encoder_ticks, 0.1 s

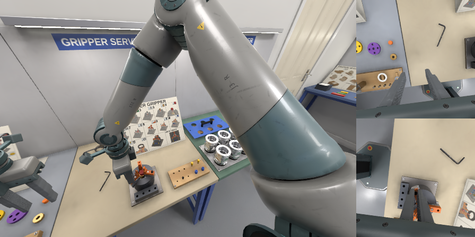R joints 132 -5 -136 116 -54 36 172, 455 34 107, 0 0 -100, 100 3 0, 8. L joints 104 60 -96 130 -81 90 -111, 460 295 161, 0 0 -100, 0 -100 0, 54. Torso joints 665. Base. Camera 136 -34 589, 75 -34 -57, -41 -91 0
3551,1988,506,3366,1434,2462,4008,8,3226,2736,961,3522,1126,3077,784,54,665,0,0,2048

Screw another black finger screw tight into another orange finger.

3505,2031,559,3365,1351,2528,3734,23,3226,2735,960,3521,1126,3077,784,54,665,0,0,2048
